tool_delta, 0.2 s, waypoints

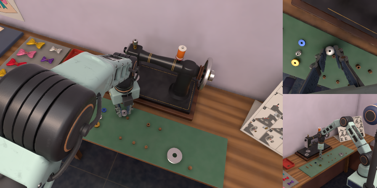R -26 713 377, -1 100 1, 93 0 36, 25. Base. Camera 750, 5 84 54, 100 -6 0

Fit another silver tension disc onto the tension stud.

R502500487496507503475 B500500500
